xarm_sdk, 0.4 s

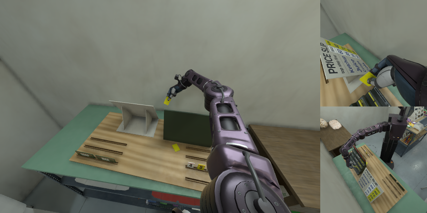R 563 -448 278, -8 64 -76, 90 -28 -33, 0, tips 13 32 105, 20 44 106, 5 44 105, -9 36 47, -18 35 43. Base. Camera 121 -55 684, 63 -46 -63, -59 -81 0
arm.set_servo_cartesian([562.8, -447.5, 278.1, -156.5, -33.9, 58.8])
arm.set_gripper_position(0)
arm.move_thumb(12.9, 31.6, 104.7)
arm.move_index(19.9, 43.7, 105.7)
arm.move_middle(4.7, 44.3, 105.3)
arm.move_ring(-8.6, 35.7, 46.9)
arm.move_little(-18.4, 35.5, 42.8)
base.move(0.0, 0.0, 0.0)

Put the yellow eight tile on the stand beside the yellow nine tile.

arm.set_servo_cartesian([558.4, -472.9, 168.8, -160.1, -10.4, 43.0])
arm.move_thumb(14.7, 41.6, 101.5)
arm.move_index(18.0, 37.5, 103.0)
arm.move_middle(5.3, 40.1, 103.0)
arm.move_ring(-8.6, 35.8, 46.6)
arm.move_little(-17.9, 35.0, 42.9)
base.move(0.1, 0.1, 0.0)
